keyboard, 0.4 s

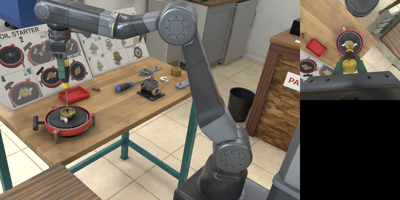R -257 438 898, 0 100 0, 7 0 -100, 31. Base. Camera 669, 4 50 86, 100 -8 0

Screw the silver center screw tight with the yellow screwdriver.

> d3 s4 q49 x10
